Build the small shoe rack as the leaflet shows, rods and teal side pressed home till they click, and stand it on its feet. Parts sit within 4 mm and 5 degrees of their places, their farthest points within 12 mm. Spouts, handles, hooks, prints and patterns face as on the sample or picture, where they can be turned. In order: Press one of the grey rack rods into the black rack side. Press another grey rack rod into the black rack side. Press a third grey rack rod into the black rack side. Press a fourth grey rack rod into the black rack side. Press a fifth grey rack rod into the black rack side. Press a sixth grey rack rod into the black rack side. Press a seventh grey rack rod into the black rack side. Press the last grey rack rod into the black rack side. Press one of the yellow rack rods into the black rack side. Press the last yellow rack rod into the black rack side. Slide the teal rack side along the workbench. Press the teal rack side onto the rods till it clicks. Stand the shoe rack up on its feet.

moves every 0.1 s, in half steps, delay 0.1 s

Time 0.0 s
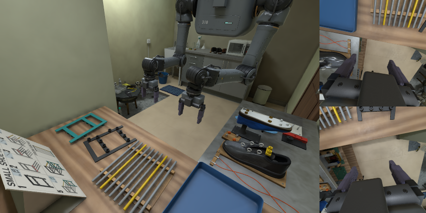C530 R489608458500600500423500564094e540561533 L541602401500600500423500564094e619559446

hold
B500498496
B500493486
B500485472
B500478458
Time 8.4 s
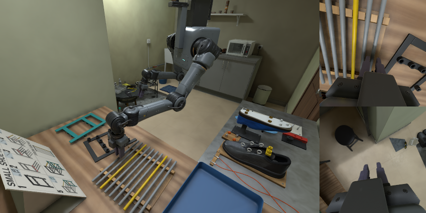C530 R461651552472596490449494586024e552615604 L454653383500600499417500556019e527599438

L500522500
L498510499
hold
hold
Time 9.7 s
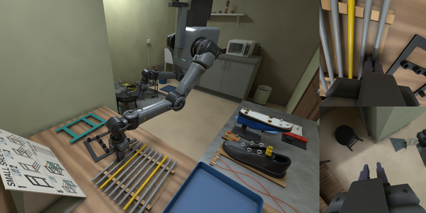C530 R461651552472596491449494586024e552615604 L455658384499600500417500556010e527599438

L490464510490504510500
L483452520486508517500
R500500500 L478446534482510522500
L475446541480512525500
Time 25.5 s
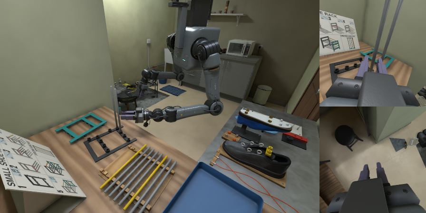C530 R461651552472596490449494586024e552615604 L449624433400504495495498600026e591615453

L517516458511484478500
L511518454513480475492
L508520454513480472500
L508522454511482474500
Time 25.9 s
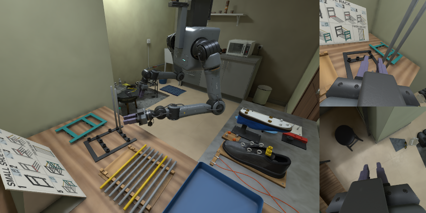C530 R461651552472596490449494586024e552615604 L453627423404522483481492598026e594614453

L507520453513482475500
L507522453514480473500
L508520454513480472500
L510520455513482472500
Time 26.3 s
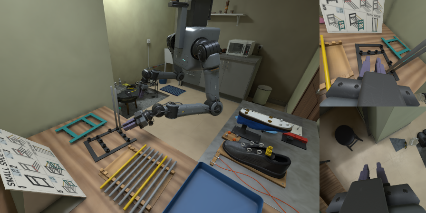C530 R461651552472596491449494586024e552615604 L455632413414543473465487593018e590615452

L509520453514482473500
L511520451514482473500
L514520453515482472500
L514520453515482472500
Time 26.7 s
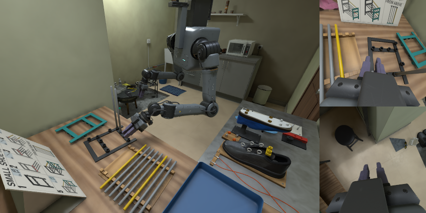C530 R461651552472596490449494586024e552615604 L457636402429563468449487585018e582615448

L515520452514482473500
L517520453514482473500
L518518454517482473500
L519516452517484473500
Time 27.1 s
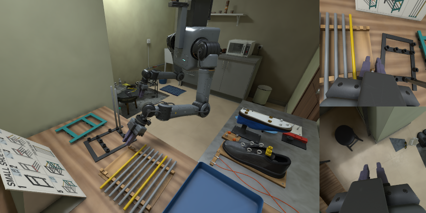C530 R461651552472596491449494586024e552615604 L461641392449580468436489576018e569616447

L519514452517484473500
L521514454519484474500
L521516454519484474500
L523516455519486474500
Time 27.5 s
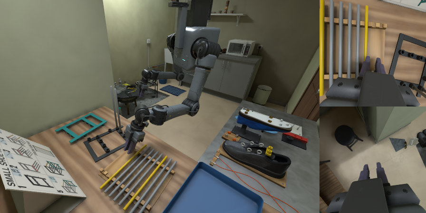C530 R461651552472596491449494586024e552615604 L466644381469592475425493566018e552614447

L524514456517486476500
L521514461516488477500
L515510472513490482500
L510506483507494490500
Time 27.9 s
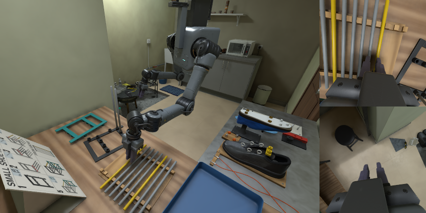C530 R461651552472596490449494586024e552615604 L470648372489598486418498558018e542607440

L507504493503498495500
hold
hold
hold
L511502498501500498500
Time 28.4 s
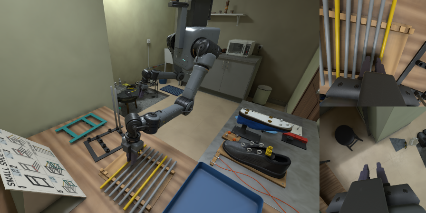C530 R461651552472596491449494586024e552615604 L472648371492599489417500556018e540605437

L525504496505500496500
L541504495509500494500
L553504494510500493500
L556510494510500493500
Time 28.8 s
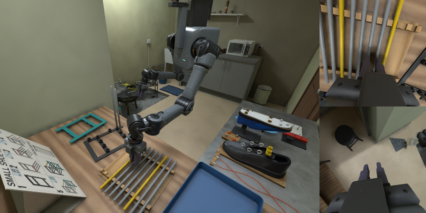C530 R461651552472596491449494586024e552615604 L477649370495600493417500556018e540606437

L551516494510500493500
L532526496506500495500
L516536499502500497500
L506536499
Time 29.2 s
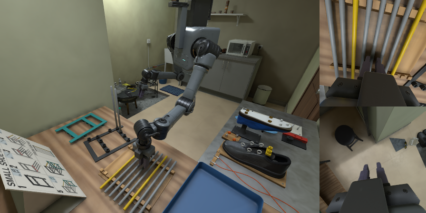C530 R461651552472596490449494586024e552615604 L487651369499600499417500556018e541607438

L500526500
L500512500
hold
L500500500
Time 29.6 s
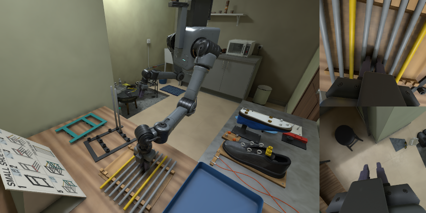C530 R461651552472596490449494586024e552615604 L488658369500600500417500556018e544607437

L500500500500500500482
hold
hold
hold
hold
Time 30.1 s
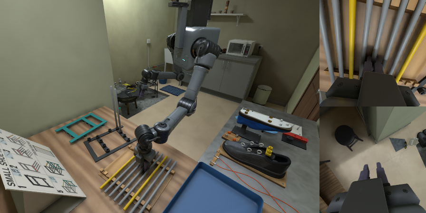C530 R461651552472596491449494586024e552615604 L488658369500600500417500556010e544607437

hold
hold
L498490499499500502500
L496478502495502504500
L486464510489504512500
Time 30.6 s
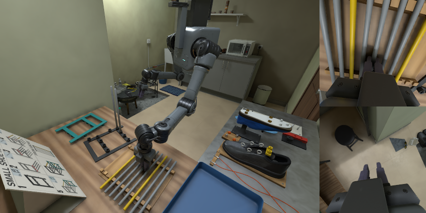C530 R461651552472596491449494586024e552615604 L488657369499600499417500556010e543607437

L474452519483506517500
L463446530480508520500
L455444539478512524500
L451444544477514525500
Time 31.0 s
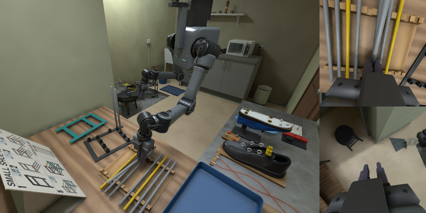C530 R461651552472596491449494586024e552615604 L481646374485598486421497561010e545611445

L453444545479514526500
L455448542479514526500
L456452540479514526500
L459456540480514528500e549512503
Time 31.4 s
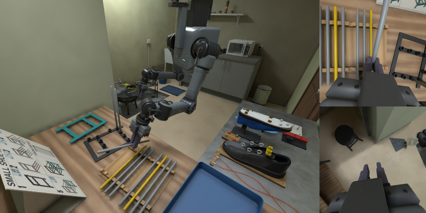C530 R461651552472596491449494586024e552615604 L471634384464589472429494570010e549615455

L462460539481516530500e559510493
L466466540482518529500e565508492
L470470542485518528500
L471470543486518530500
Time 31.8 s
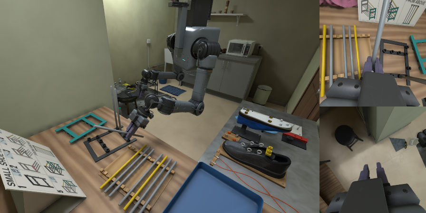C530 R461651552472596491449494586024e552615604 L463625393442574465440490580010e562617454

L473472542486520530500
L476474540485520528500
L478476541485520528500
L481476540486518530500
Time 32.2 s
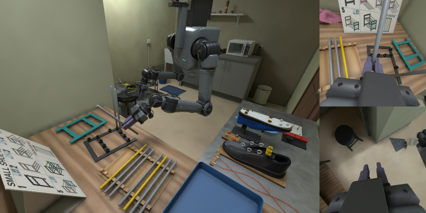C530 R461651552472596490449494586024e552615604 L457619402423555468455489589010e575617453

L481476540486518530500
L483478542486520530500
L485482541486520530500
L487486542486520530500
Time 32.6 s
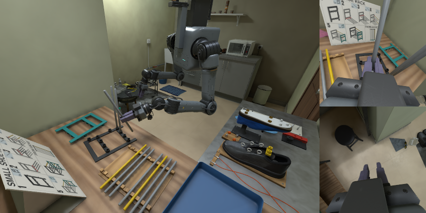C530 R461651552472596491449494586024e552615604 L453614412409533476471490595010e583617457

L486490544487520528500
L487494542487520528500
L488500541489520526500
L488510533491518523500
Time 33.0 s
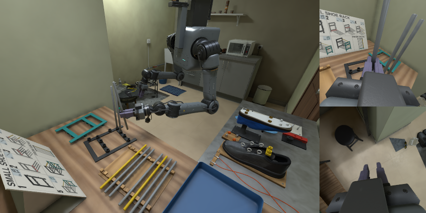C530 R461651552472596491449494586024e552615604 L450613421401511488488496599010e587617459

L488516523493512517500
L490516510496506509500
L494514505
L498508503500502500500
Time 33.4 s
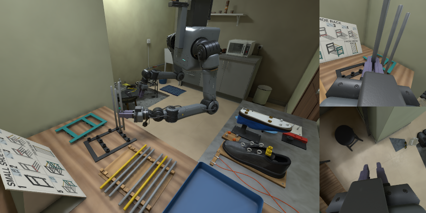C530 R461651552472596491449494586024e552615604 L447616425400500496496500600010e586617459

L500504500
hold
hold
L500504500
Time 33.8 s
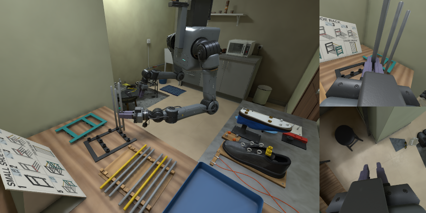C530 R461651552472596491449494586024e552615604 L447617426400500497497500600010e586617458

L498510499
L498518499
L498524499
L500526500
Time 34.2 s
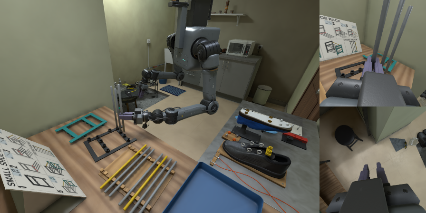C530 R461651552472596491449494586024e552615604 L447620425400500497497500600010e586617458

L500526500
L498528499
L498530499
L502530501
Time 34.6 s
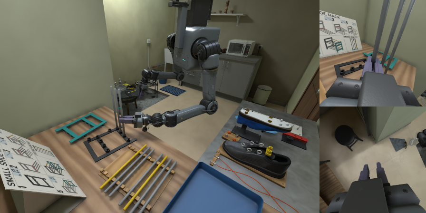C530 R461651552472596491449494586024e552615604 L447625425400500497497500600010e585617458

L503530502
L503524502
L505526503
L507526505
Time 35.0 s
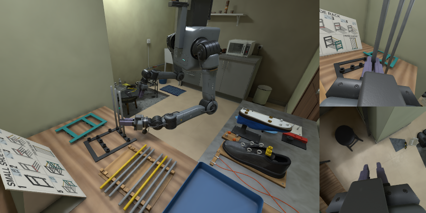C530 R460651552472596490449494586024e552615604 L447629425400498497497500600011e585617459

hold
hold
hold
L502510501501500496510
L500504500501500496516
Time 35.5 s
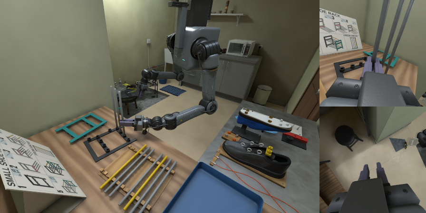C530 R460651552472596490449494586024e552615604 L447630425400498497496500600010e585617459

L500502500501500496500
hold
hold
hold
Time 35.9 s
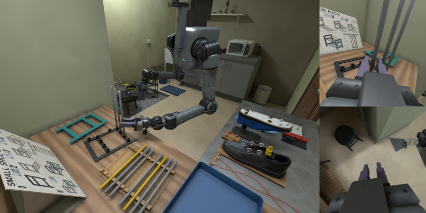C530 R461651552472596491449494586024e552615604 L447631425400500496496500600026e585617459

hold
L500498500
L509492501
L522486501
L538478498501498498500
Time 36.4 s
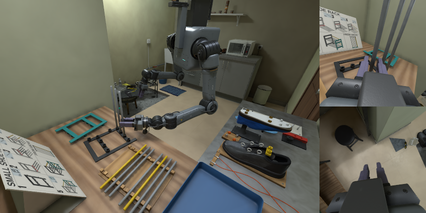C530 R460651552472596490449494586024e552615604 L448630425400500497497500600026e586617459

L548474495502498497500
L545482485504494491500
L535494476507488483500
L519506467511484478500
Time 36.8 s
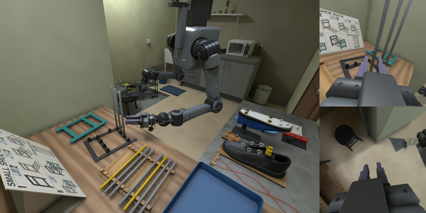C530 R461651552472596490449494586024e552615604 L457625424400504494494498600026e594615460

L508518461512482477492
L505522459513480475500
L505522459513480472500
L502522460513480472500
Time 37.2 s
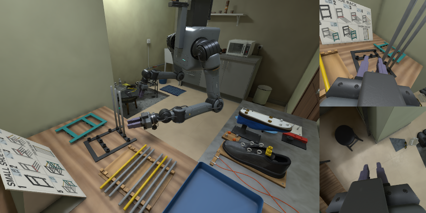C530 R461651552472596490449494586024e552615604 L460628416404523482479491597026e595615462

L500522458514480473500
L503520458514482473500
L505520459513482472500
L505520459515482472500
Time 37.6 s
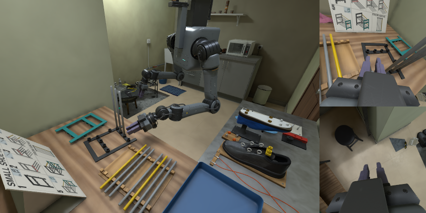C530 R461651552472596491449494586024e552615604 L461632408413542473465487593018e589616459

L505520459515482472500
L506518457514482473500
L509520457514480473500
L509520457515482472500
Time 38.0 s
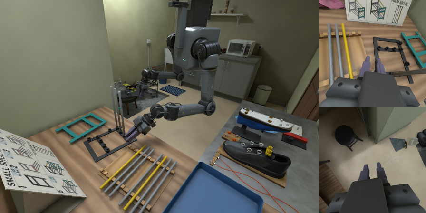C530 R461651552472596491449494586024e552615604 L462637397431564467448486584018e579617454

L509518460515484472500
L510514458517482473500
L513514458517482473500
L514514460517484473500
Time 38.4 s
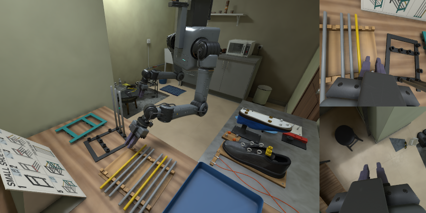C530 R461651552472596491449494586024e552615604 L464641388451581468434489574018e565616451

L515514459519486474500
L515514459520486472500
L515516462520484472500
L517516463517486476500
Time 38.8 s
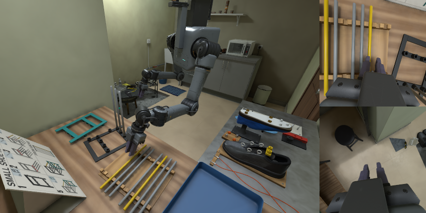C530 R461651552472596491449494586024e552615604 L468645379472593477424493565018e549612447

L517516466516488477500
L512510477513490482500
L506504485508494489500
L505504493
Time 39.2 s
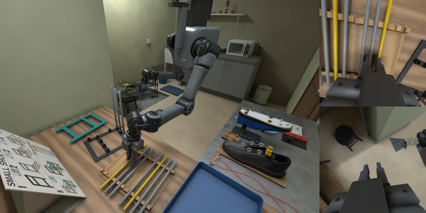C530 R461651552472596490449494586024e552615604 L471648372490599487418499557018e541606438

hold
hold
hold
L500502500504498498500
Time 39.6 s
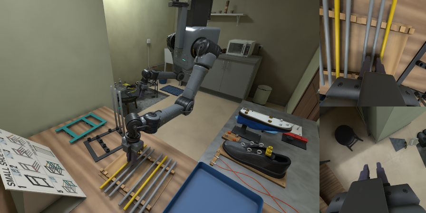C530 R461651552472596491449494586024e552615604 L472648371492599489417500556018e540606437

L502506501509500494500
L502512501514500490500
L504520501515500489500
L504528501510500493500
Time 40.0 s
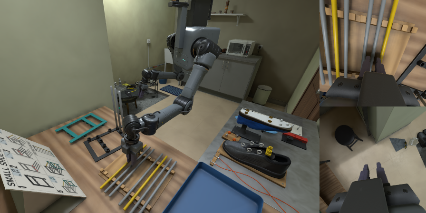C530 R461651552472596491449494586024e552615604 L472650371496600495417500556018e537603435

L503536502
L500534503
L500524500
L498510499500500500500
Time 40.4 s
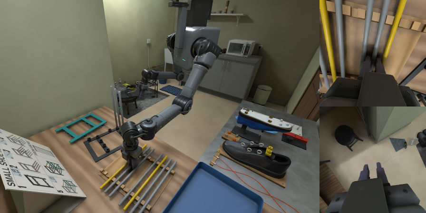C530 R461651552472596491449494586024e552615604 L473657371500600500417500556018e536602433

hold
L500500500
L500500500500500500482
hold
hold
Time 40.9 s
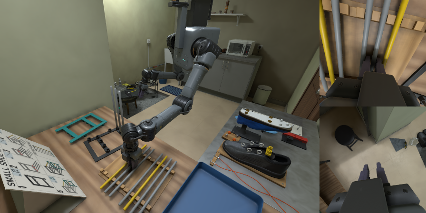C530 R461651552472596491449494586024e552615604 L472658371500600500417500556018e537602433

L500500500
hold
hold
L500498500
L500490500498500503500
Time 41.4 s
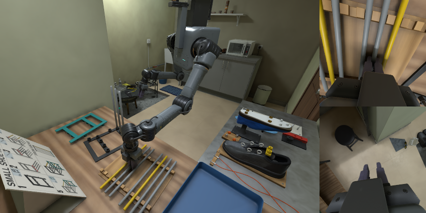C530 R461651552472596491449494586024e552615604 L472658371500600500417500556010e537602433

L497478500494502505500
L491464506489504509500
L483452510484506516500
L476446517479508519500
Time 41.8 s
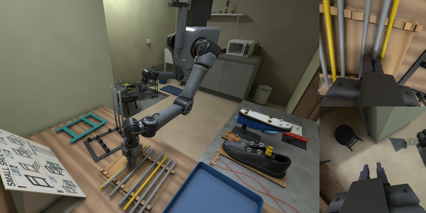C530 R461651552472596491449494586024e552615604 L471652372494600493418499558010e538604435

L472444522476510523500
L471444526476512527500
L473444527476512527500
L476448530477512525500
